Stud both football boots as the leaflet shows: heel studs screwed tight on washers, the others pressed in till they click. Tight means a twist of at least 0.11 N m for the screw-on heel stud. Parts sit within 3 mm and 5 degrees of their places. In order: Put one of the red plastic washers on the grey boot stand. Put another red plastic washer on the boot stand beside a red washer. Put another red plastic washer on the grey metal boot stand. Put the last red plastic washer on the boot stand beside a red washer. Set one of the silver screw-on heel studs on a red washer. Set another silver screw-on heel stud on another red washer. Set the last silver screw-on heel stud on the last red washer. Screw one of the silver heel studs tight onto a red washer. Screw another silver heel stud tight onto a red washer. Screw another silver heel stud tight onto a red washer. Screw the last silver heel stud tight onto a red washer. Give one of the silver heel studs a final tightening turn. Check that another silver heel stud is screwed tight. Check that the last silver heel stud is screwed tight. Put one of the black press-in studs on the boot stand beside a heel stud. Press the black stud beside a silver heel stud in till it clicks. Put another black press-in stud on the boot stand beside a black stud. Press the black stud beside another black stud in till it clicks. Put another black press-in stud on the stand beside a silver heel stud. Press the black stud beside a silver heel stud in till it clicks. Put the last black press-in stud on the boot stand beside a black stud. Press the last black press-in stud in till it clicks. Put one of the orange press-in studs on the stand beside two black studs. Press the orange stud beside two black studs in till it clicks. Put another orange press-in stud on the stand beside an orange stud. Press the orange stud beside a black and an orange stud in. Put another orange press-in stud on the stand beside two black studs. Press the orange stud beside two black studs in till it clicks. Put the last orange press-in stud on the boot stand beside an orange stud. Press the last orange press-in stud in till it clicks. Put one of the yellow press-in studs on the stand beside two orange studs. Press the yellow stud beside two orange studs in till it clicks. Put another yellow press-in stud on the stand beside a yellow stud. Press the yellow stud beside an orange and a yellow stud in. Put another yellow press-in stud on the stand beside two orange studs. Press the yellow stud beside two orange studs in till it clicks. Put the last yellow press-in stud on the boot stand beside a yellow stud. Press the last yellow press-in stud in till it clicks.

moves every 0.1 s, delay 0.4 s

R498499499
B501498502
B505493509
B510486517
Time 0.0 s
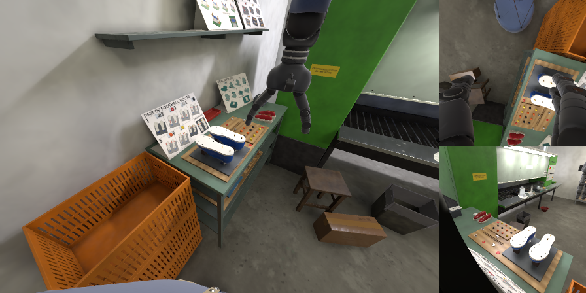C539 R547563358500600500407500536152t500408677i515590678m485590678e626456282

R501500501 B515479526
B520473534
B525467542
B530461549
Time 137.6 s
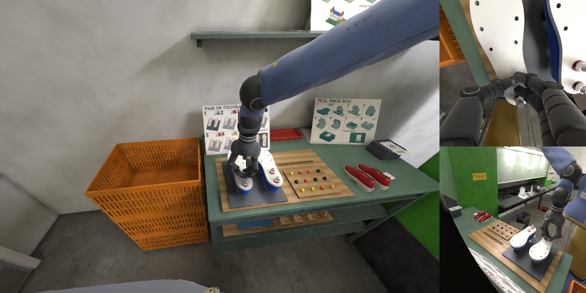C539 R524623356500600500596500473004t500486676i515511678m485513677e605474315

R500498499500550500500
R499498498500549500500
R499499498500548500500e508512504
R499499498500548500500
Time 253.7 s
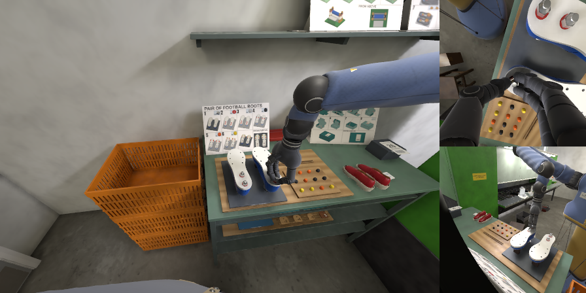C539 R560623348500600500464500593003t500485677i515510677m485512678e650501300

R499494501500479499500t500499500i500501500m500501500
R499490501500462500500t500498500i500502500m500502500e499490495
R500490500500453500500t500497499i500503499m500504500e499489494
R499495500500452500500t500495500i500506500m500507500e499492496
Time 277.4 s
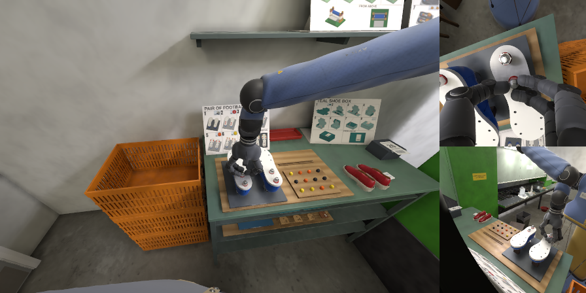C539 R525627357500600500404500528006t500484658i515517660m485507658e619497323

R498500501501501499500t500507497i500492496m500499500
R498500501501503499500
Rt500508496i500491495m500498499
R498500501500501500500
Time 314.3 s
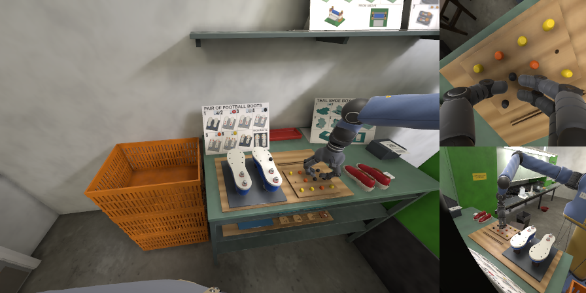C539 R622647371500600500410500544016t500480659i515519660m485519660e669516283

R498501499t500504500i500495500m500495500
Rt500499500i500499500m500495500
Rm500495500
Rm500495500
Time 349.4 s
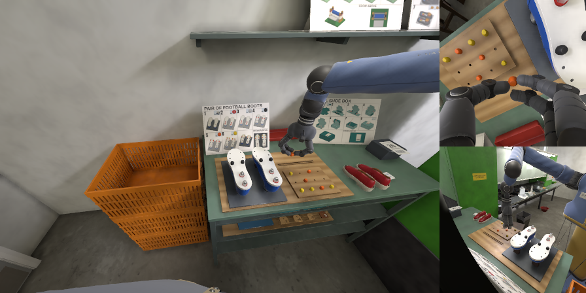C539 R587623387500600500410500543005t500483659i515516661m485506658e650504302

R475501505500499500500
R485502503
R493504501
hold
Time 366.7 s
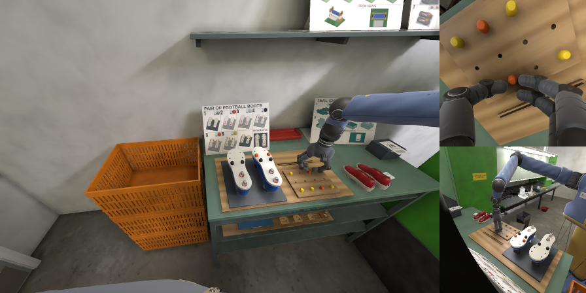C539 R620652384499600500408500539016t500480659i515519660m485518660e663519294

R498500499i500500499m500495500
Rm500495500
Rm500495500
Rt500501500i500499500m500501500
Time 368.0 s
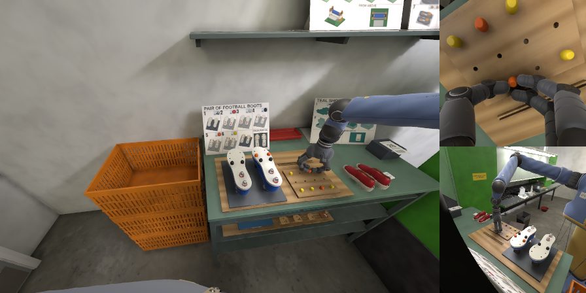C539 R620652384499600500408499539006t500483658i515516660m485508659e663520293

R456465502e481482514
R450472502e477484519
R447477502e477488520
R445483502e476492522
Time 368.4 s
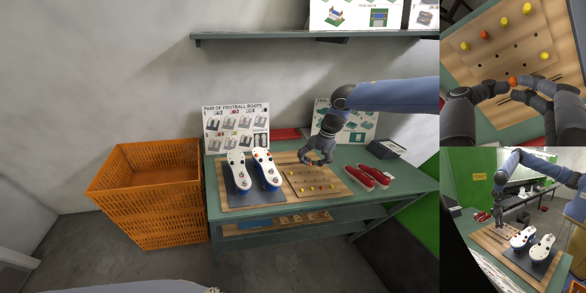C539 R614637384500600501408499539005t500484659i515516661m485507658e661511292

R444486502e474494524
R444488502e473496524
R443490502e472498525
R443493502e470500526
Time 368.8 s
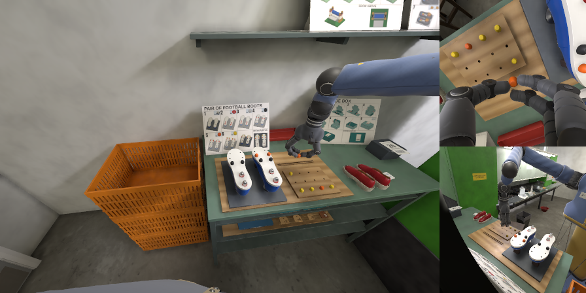C539 R595624385500600500408500539005t500484659i515516661m485506658e653504298

R443495502e468500526
R443497502
R444497502
R448499502500500500500
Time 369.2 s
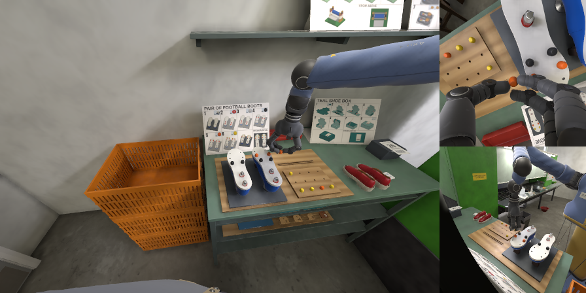C539 R571620386500600500408500539005t500484659i515516661m485506658e641500308

R453501502e469503521
R462505501e475504516
R472508500
R485508500
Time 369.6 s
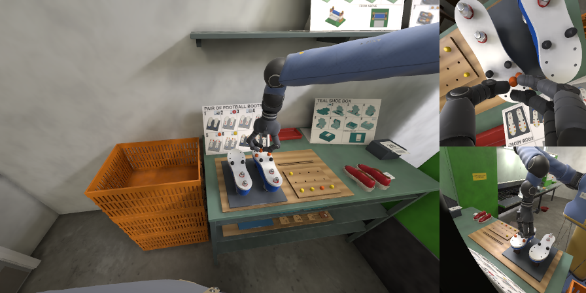C539 R547618387500600500408500539005t500484659i515516661m485506658e627500319

R494506500
R498504499
R498502499
hold
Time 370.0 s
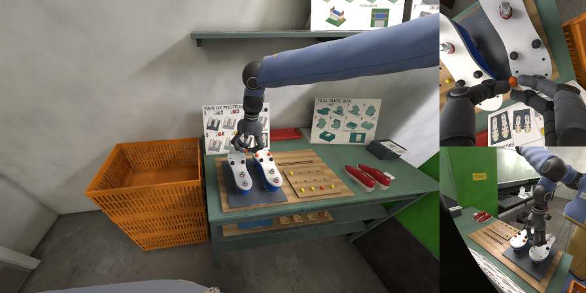C539 R531621387501600500408501539005t500484659i515516661m485506658e615501326

hold
hold
hold
hold
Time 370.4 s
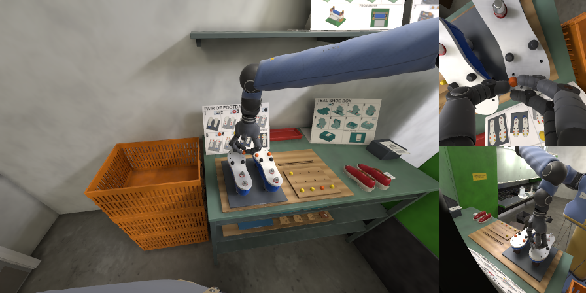C539 R530623387500600500408500539005t500484659i515516661m485506658e614503327

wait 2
R498502498
R498505496
R498506496
R499504497
R499503498
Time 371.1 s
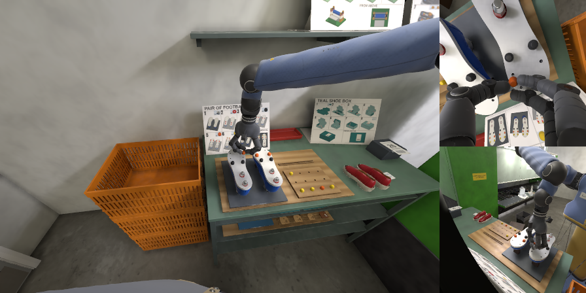C539 R530623387500600500408500539005t500484659i515516661m485506658e615503327

R498503499
R498503500
R499503500
R499502499
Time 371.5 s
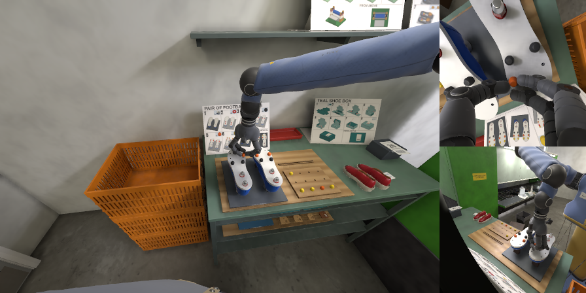C539 R530626386500600500408500539005t500484659i515516661m485506658e615504328

hold
hold
hold
R499500499t500502499i500496498
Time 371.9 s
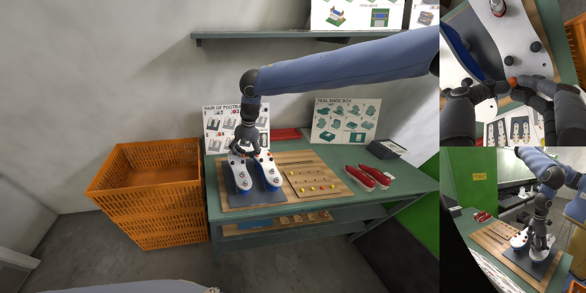C539 R530627386500600500408500539005t500484659i515517661m485506658e615506328

R499501499t500501500i500499500
Rt500498500i500502500m500502500
R499498500t500497500i500503500m500503500
R498493500500500501500t500495500i500505500m500505500
R497489499501500502500m500505500
R495488499502500503500t500498500i500501500m500509501
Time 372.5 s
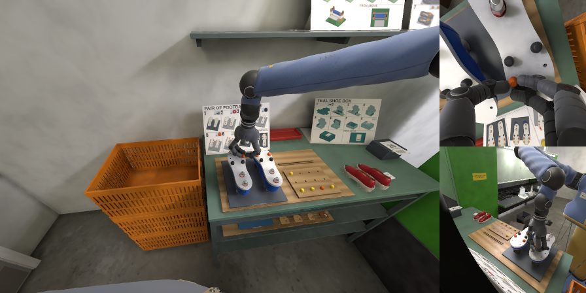C539 R530628386500600500408500539005t500484659i515517661m485506658e615506329

R492490499502500504500i500498499e507498496
R489493500501500504500m500506501
R487497500501500504500t500501500m500503501
R490505500i500499500
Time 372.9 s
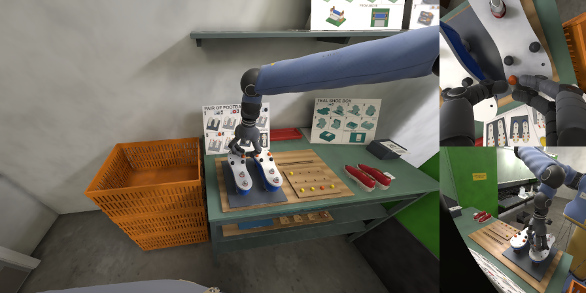C539 R529626386498600500408498539013t500480659i515521661m485510658e617505328

R496510500501500501500
R498512500
R498514499
R497513500t500498503
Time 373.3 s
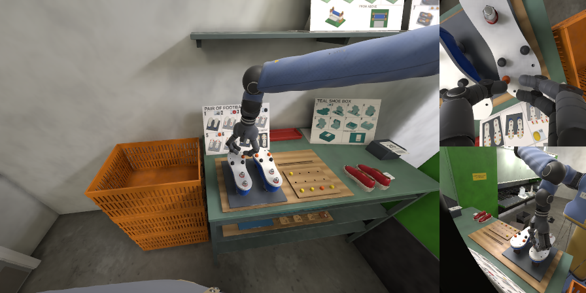C539 R525624386493600503408492539017t500479659i515519660m485518659e618506327

Rt500497505
hold
Rt500496508
R497509500
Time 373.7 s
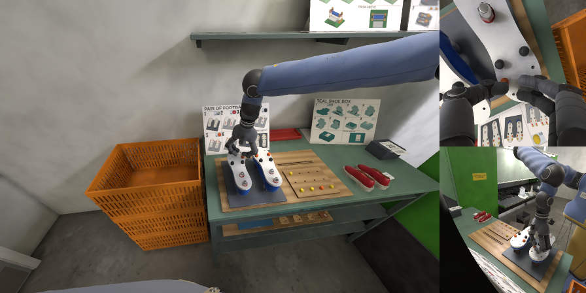C539 R525626387493600503408492539014t500482654i515519660m485518660e618508328

R497503500t500496509
R499496500t500495510
R512490496t500495509
R529486491500501500500e527491480
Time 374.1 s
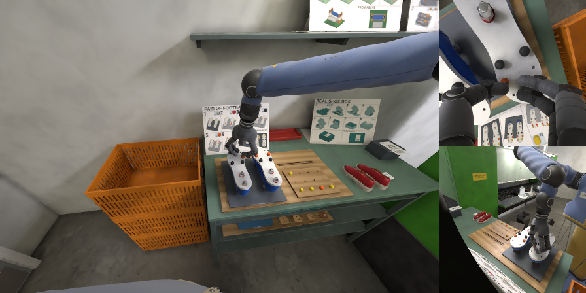C539 R525627387493600503408492539014t500482653i515519660m485518660e618508329

R543487485t500498502e535491474
R550492483t500502496e539496472
R552497483499500499500t500503495e539500472
R552500484499501498500e536501472
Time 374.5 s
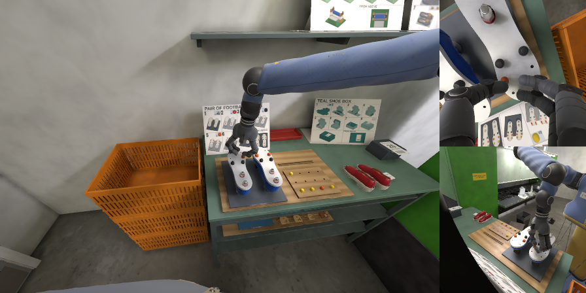C539 R527624386493600503408492539017t500479662i515519660m485518660e621507326

R550501485t500501498e534503472
R550502484499501498500e534502470
R552502484e531502470
R552502484499501498500e530503469
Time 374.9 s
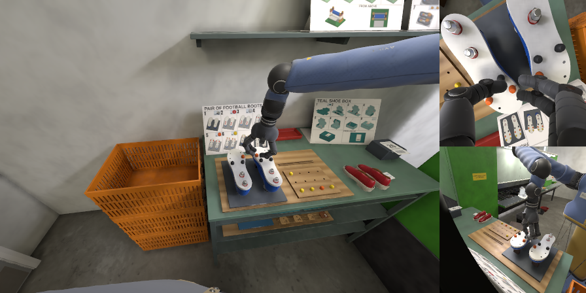C539 R547621380493600503409492540017t500479661i515519660m485518660e636504314

R552504484499501498500e529505469
R550506484499501498500e527507470
R550508484499501498500e526507470
R550510484499501498500e524509471
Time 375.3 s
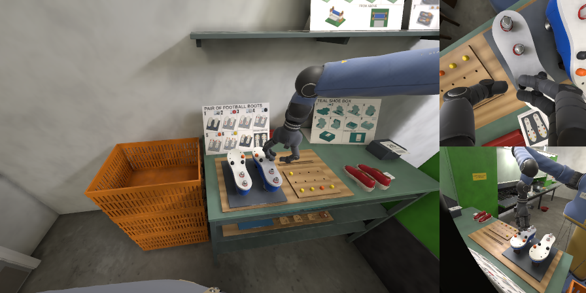C539 R569622373495600502409494541016t500480659i515519660m485518660e651504301

R550513484e523511471
R548516485499500498500e522513473
R546521486499501498500e520515476
R541527487
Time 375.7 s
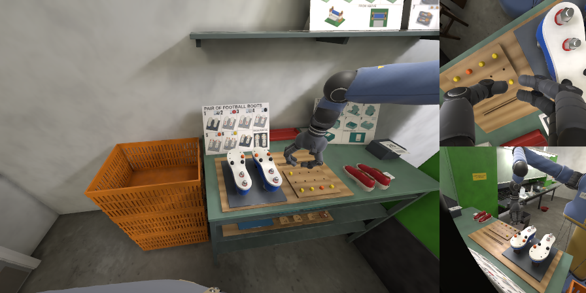C539 R592625367496600502410496543016t500480659i515519660m485518660e663506287

R531531490500501498500
R519532493
R508524497
R502514498500500499500
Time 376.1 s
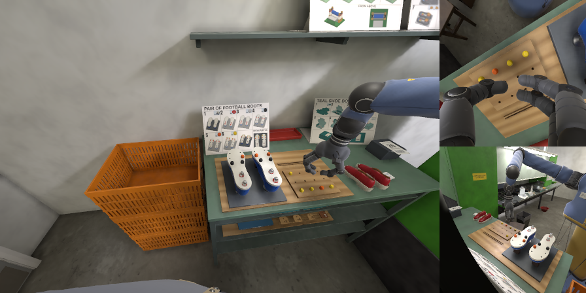C539 R613632361498600500410498543016t500480659i515519660m485518660e672511275

R499505499
R498501499
hold
R499499500e499498501
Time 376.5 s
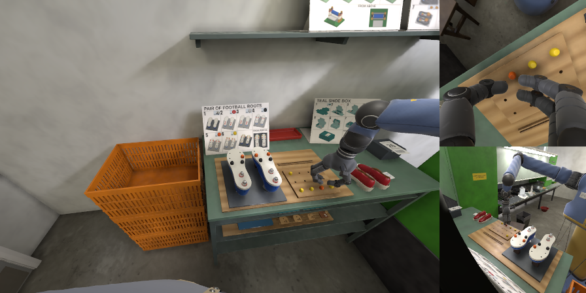C539 R623646358499600500410499544016t500480659i515519660m485518660e676519272

Re499498501
hold
hold
R498508500
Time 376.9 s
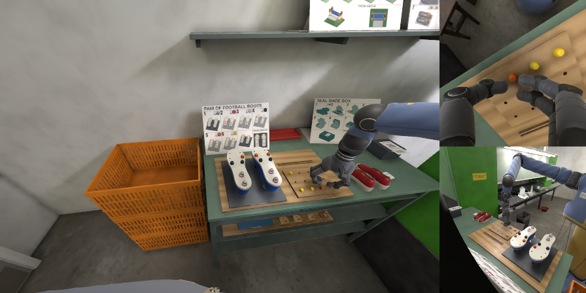C539 R623647358500600500410500544016t500480659i515519660m485518660e677520272

R498516500
R499515500
R499507500t500504500i500496500m500496500
R498502500t500505500i500495500m500495500
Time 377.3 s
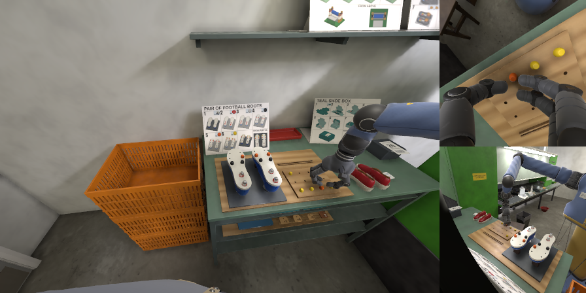C539 R623647358500600500410500544016t500480659i515519660m485518660e676519273

R498501499i500495500
Rt500499500i500500499m500495500
Ri500500499m500495500
Rm500495500
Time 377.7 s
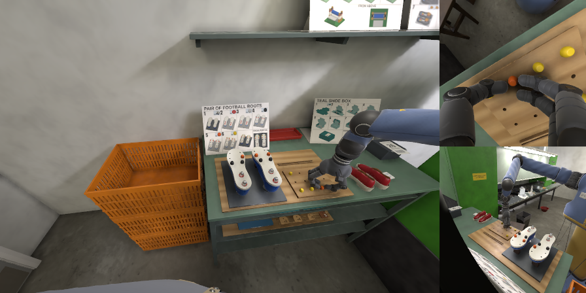C539 R623653358500600500410500544015t500480659i515518660m485518660e676522274

Rm500495500
Rt500502500i500499500m500501500
Rt500504498i500497499m500501499
R499499499t500505498i500496499m500501499
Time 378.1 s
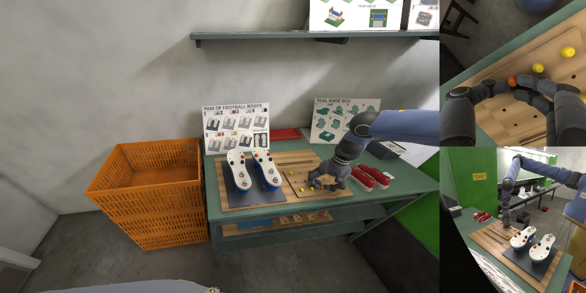C539 R623654358500600500410500544009t500483659i515517660m485511660e676523275

R499495499m500498499
R498489500i500495498
R497480500t500504498m500497499
R494473501i500494498e497486498
R484465503t500505498e493480502
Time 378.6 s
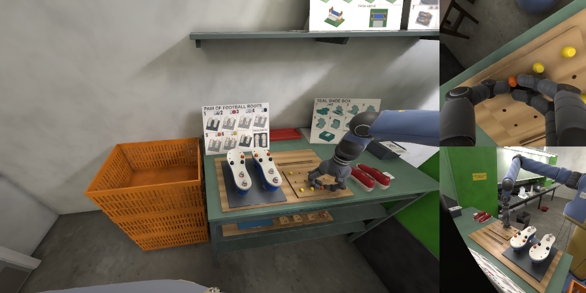C539 R623654358500600500410500544007t500484658i515517660m485509659e676523274

R473461506500499500500
R462463509499498499500
R456469511
R451477512499499500500e478486528
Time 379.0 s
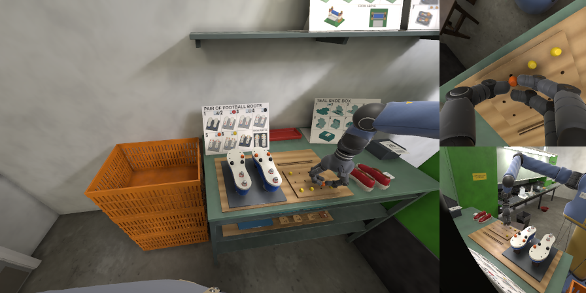C539 R622645359500600500410500544005t500484658i515517660m485506658e676519273

R449481512500499501500e476487528
R448484512500498500500e475490530
R448486512500498500500e473493532
R447489513e472494532
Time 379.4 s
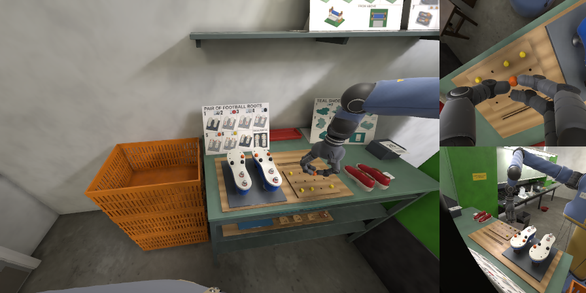C539 R606631363500600500409500542005t500484659i515517661m485506658e669510280

R446491513500499501500e470496532
R446493513500498501500e469498532
R447494513e468498531
R447495513500498500500
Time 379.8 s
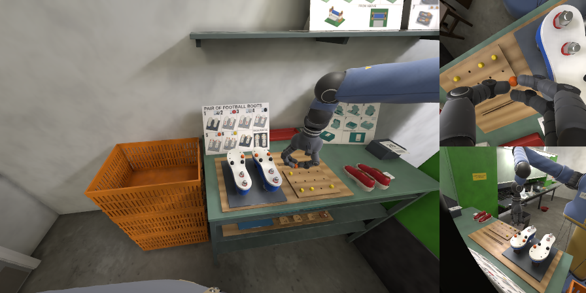C539 R584625368501600500409501540005t500484659i515517661m485506658e657504293

R446496512
R446496512e464502529
R446497513501499501500e462500527
R446497513501498501500
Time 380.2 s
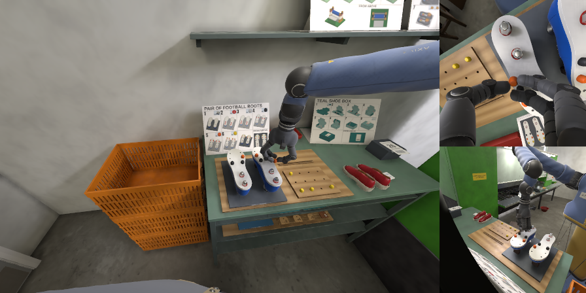C539 R561622374500600500408500538005t500484659i515517661m485506658e643502307

R447498512i500493497m500499500
R451499512500499500500
R457500510500499500500e465503519
R465500508e472502514
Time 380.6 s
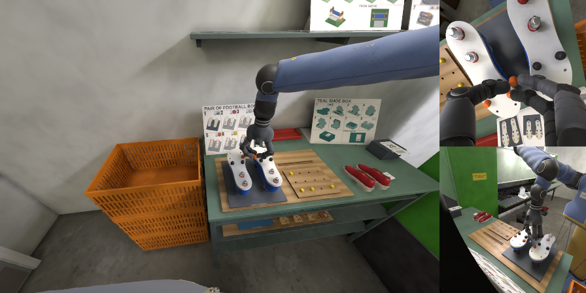C539 R539621379500600500407500537005t500484659i515517661m485506658e626501320

R473501505501499500500
R483503503
R492504501
R497503500
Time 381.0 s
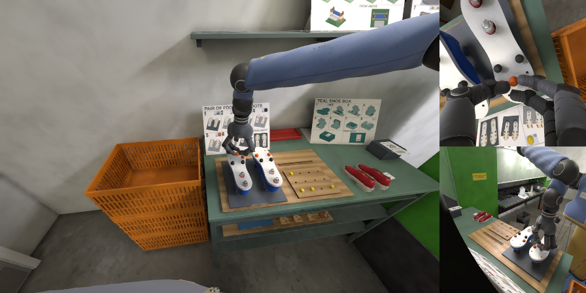C539 R520621384500600499406501535004t500484659i515517661m485505658e610502329

hold
hold
hold
hold
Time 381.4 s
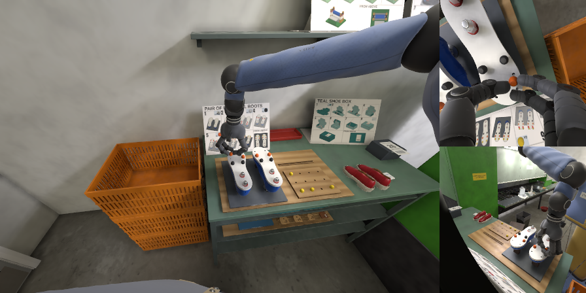C539 R514623385500600500406501534004t500484659i515517661m485505658e603503333

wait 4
R498502498
R498505496
R498506496
R499504498
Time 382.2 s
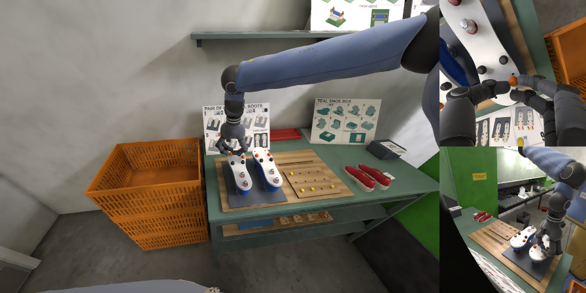C539 R514623385500600500406500534004t500484659i515517661m485505658e603503333

R499503499
R499503499
R498503499
R498503499
